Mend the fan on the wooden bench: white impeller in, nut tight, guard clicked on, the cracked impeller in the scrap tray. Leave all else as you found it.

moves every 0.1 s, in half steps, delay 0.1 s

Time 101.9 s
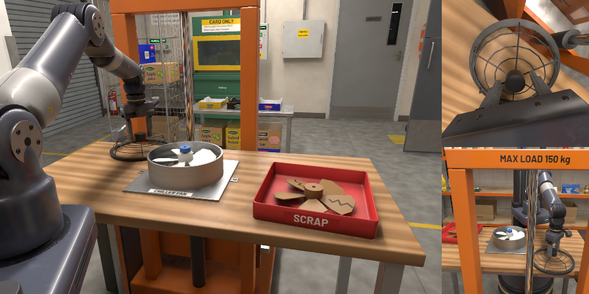C519 R422578514500600500579500562062e416483437

R500498498500500500460
R500498500500500500460
R500498500500500500460
R501498498500500500460
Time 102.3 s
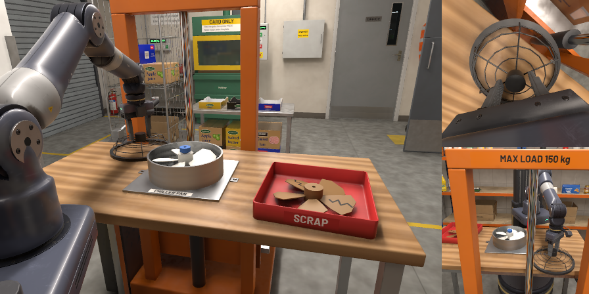C519 R422578514500600500579500562047e416484437

R501498498500500500460
R501498498500500500490
R501494498500500500490
R501466496500500500490
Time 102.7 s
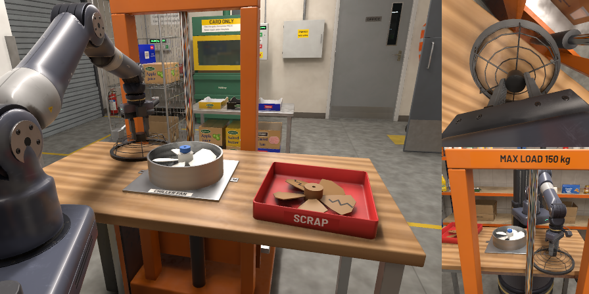C519 R422577514500600500579500562039e416483437

R504434493
R517412477
R531410459
R546422443
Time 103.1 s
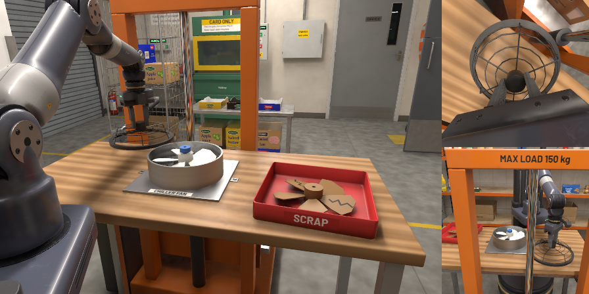C519 R427559508500600500579500562039e418473430

R555440433
R560456425
R566466417
R566480417
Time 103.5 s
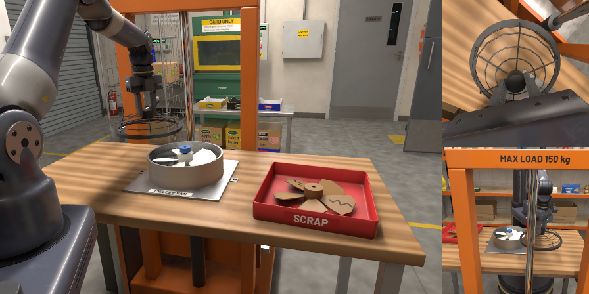C519 R440551492500600500579500562039e423460417

R567486415
R567492415
R568498417
R568504417
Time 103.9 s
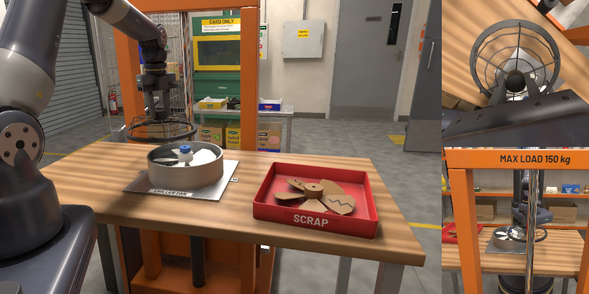C519 R453550476500600500579500562039e428452404

R566508417
R566514417
R563520422
R547526443
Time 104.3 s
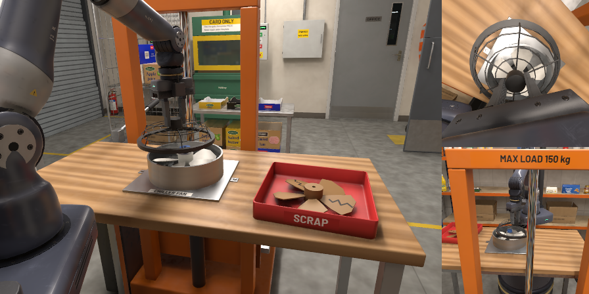C519 R469554457500600500579500562039e432449396

R530528462
R512518483
R503504495
hold
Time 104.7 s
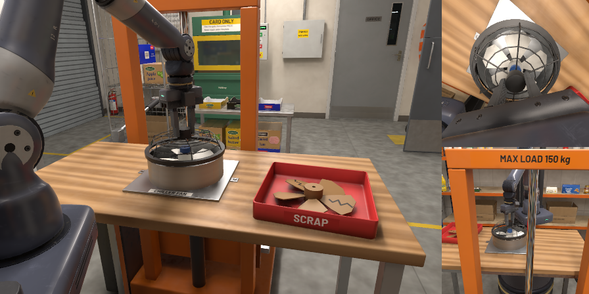C519 R471557454500600500579500562039e434449395

hold
hold
hold
R498498500
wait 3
R500506500
R499514502
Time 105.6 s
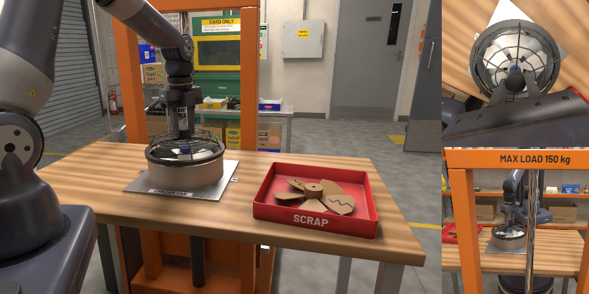C519 R471557454500600500579500562039e434449396

R499522502
R500526500
R500528498
R500536500
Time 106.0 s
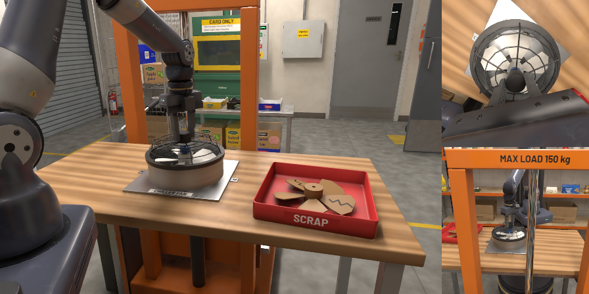C519 R471560454500600500579500562039e435450397

R500538500
hold
R501500504
hold
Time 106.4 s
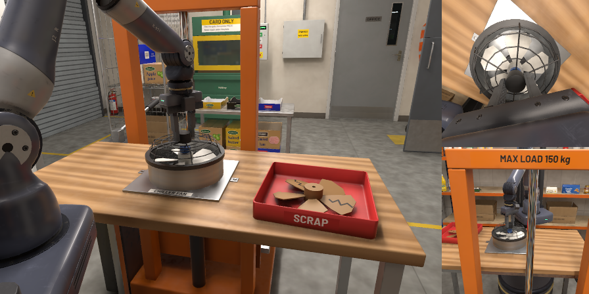C519 R471560454500600500579500561039e435450397

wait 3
R503496503
R503494503
R503492503
hold
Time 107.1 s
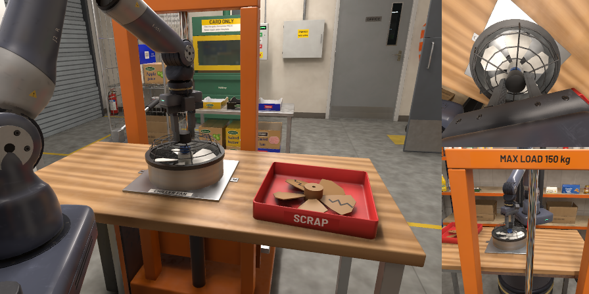C519 R471560454500600500579500561039e435450397

hold
R501494504500500500531
hold
R500496500
hold
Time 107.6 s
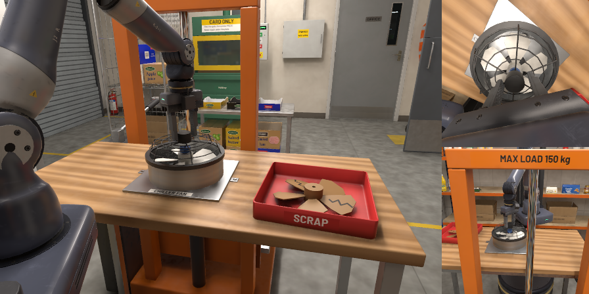C519 R471560455500600500579500561066e435450397

hold
hold
R500484498
R500458498
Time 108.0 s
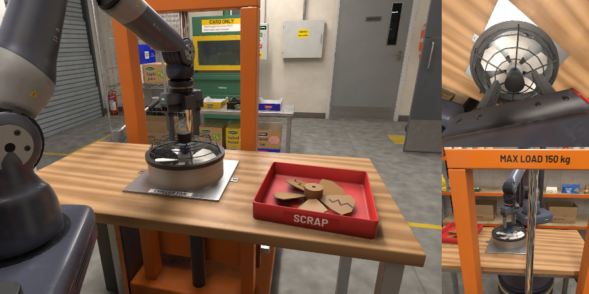C519 R471559455500600500579500561070e435450396

R496434491
R486424479
R476428461
R466436445
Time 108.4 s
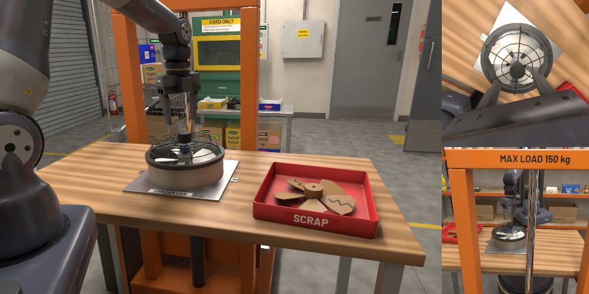C519 R469544451500600500579500561070e429444387

R465450441
R468468448
R479484466
hold
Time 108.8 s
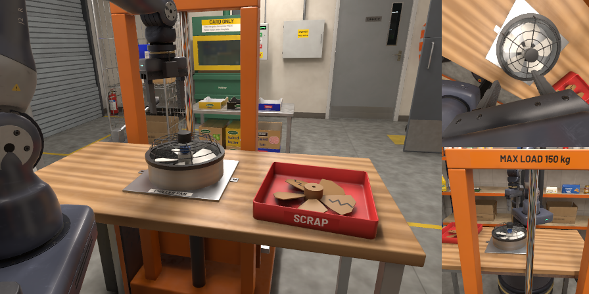C519 R462536440500600500579500561070e422440375

hold
hold
hold
hold
hold
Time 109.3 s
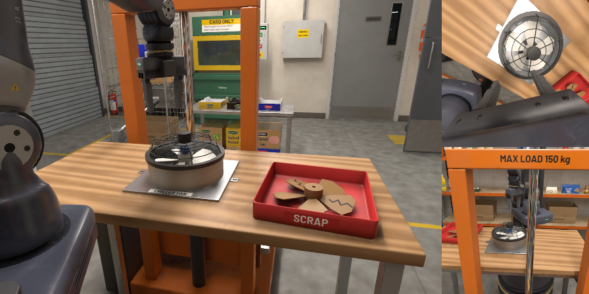C519 R462536440500600500579500561070e422440375

hold
hold
R500498498
hold
hold
R500500500
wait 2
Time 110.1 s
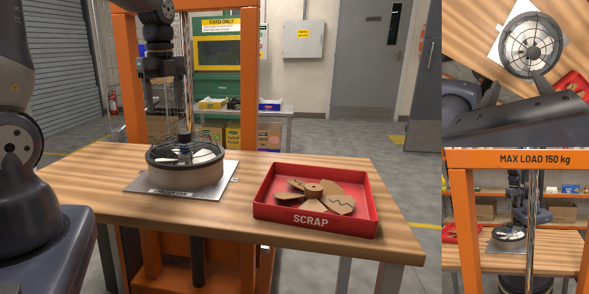C519 R462536440500600500579500561070e422440375

hold
hold
hold
hold
